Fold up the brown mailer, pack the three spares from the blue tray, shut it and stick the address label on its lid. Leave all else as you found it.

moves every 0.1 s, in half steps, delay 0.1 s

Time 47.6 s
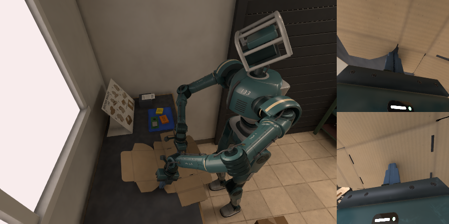C540 R499734417487596475473521594000e514666503 L473728368452587487584549521002e550639340

R500544502499500514500 L516476510493504546500
R500544502499502514500 L520478511493506544500
R500544502497502514500 L524482512493508546500
R500544502497500514500 L526484513493510546500
R500544502499500512500 L528488513495512544500
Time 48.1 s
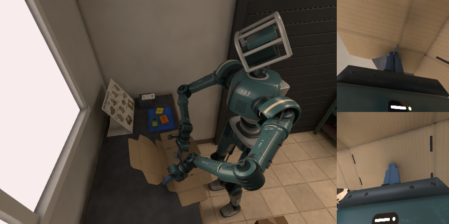C540 R500734417473592471470520593000e515668505 L478720369419556482554583513002e561648331

R500544502499500512500 L530492514496514542500e535540484
R500544502499500512500 L532494514496516542500
R502544500499500510500 L533498515494518540500
R502544500500500508500 L541502517493520537500
R502544500499500506500 L551504519494520533500
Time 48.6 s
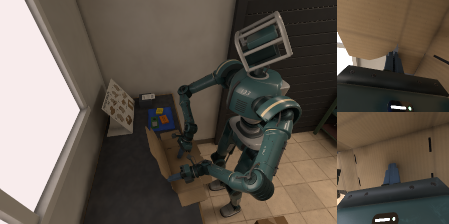C540 R500733417460586469468518593000e516670506 L485715371402516489516599504002e569659328

L553510519497520520500e523516491
Re503508495 L543516517499516504500
R500546500505500487500 L511514507501508486500
R500546500507500481500 L480510499505500470500
R500546500505500479500 L463512493510494453500
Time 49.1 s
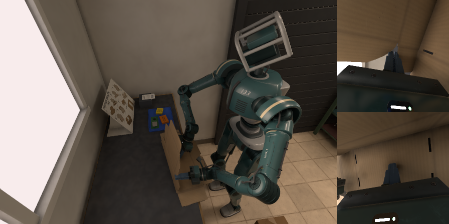C540 R500733417462587470468518593000e516669506 L491715373401513496513599503004e572659326

R500546500505500479500 L457516491511492441500
R500546502505500479500 L459522492512494435500e467430502
R500546502505500479500 L463526493512496435495e453424515
R500546502507500481500 L468528494511496441500e451426523
R500546502506500483500 L472526497512496445500e443428537
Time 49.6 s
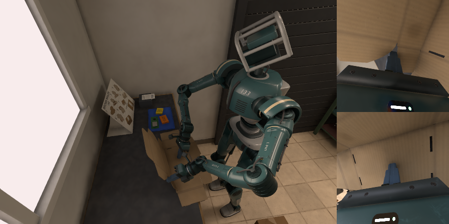C540 R499734417474592472471520593000e515667505 L481718371419558493557581513000e566645327

R500546502506500485500e507514489 L477522492513498450500e454438536
R500546502504500484500e505514487 L482518483513502456500e471454526
R500546502506502485500 L482512475513502464500e481468520
R500546502506502485500 L482508467509500471500e489488512
R500544502506500485500 L486504474510500478500e497500503
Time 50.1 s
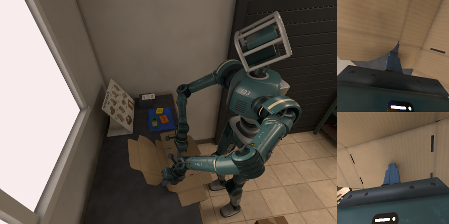C540 R499734417486596475473521594000e514666503 L476722367448586501584551520000e555631335

L491506485e500504500
L493504494503502495500e500502500
Le500500500
L497506497500500500500
hold
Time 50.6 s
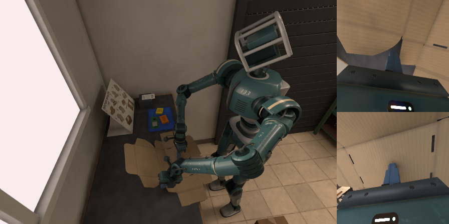C540 R499734417491597476474521594000e514665502 L475722365455589504588543521000e555631335

hold
L487514486506500485500e496528501
L483524479514502470500e489552510
R500540500 L501538490518504468500
L523540508518504476500
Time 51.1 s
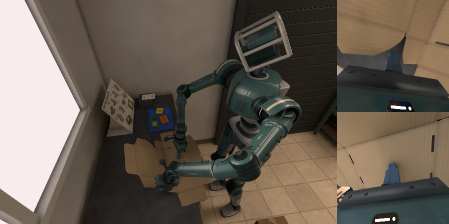C540 R499734417491597476474521594000e514665502 L474726362470595512593527523000e554639336

R500538502500502498500 L542516523511502490500
L551484534505502503500
L560474556508504508500
R500538500 L557480578514506512500e530472472
L534494585513508514500e510482492
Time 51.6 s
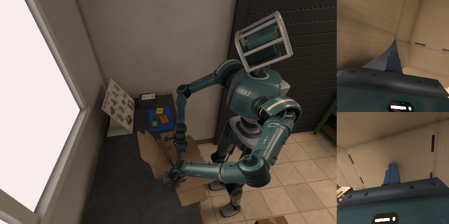C540 R499734417491597476474521594000e514665502 L487721372467592520593528523000e561634329

L512500585511506513500
L492520582511506513500
L473536574509506513500
L465546547
L471538524
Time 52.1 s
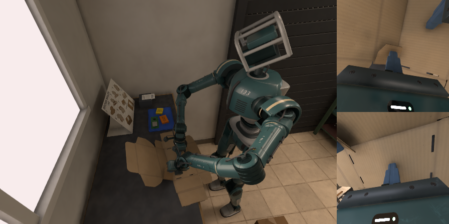C540 R499734417491597476474521594000e514666502 L486725390459586528591536521000e557636333

L493500502499498496500
L522462493495496488500e507460489
L563454497491496485500e517446482
L598474510489496485500
L620502522489496485500
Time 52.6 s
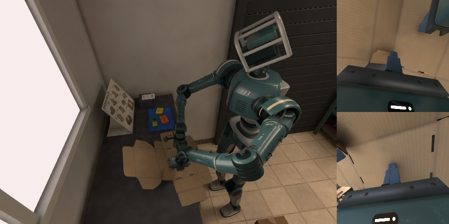C540 R499734417491597476474521594000e514666502 L493721392464590524593531522000e555633334

L628524532491496487500
L631536537490496489500
L631536537492498490500e500532502
L631536537492498490500e492536506
L623540537492498492500
